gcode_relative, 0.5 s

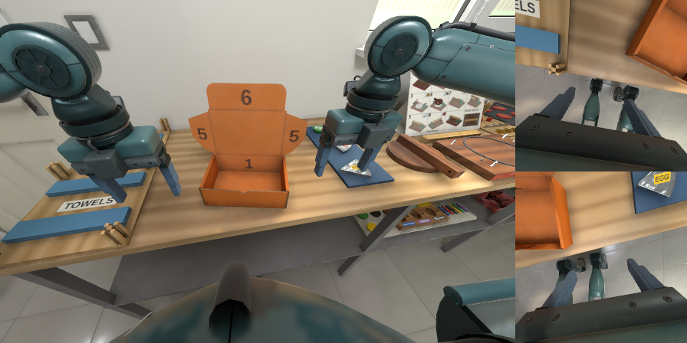R 369 -216 176, 0 0 -100, 5 -100 0, 90. L 345 172 172, 1 -2 -100, 4 -100 2, 90. Base. Camera 112 -9 416, 74 -8 -67, -11 -99 0

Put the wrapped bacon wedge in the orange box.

M100 (base) -3.2 -80.4 9.1
